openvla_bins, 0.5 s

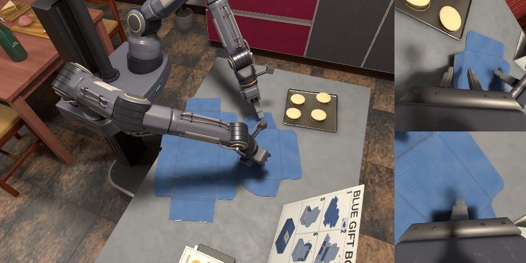R 228 108 1013, 49 42 76, 69 35 -64, 0. L 246 -73 1101, 41 83 37, -12 46 -88, 35. Base. Camera 1759, -10 -60 -79

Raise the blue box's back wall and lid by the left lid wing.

128 128 128 128 128 128 0 126 134 115 133 130 128 80 128 128 128
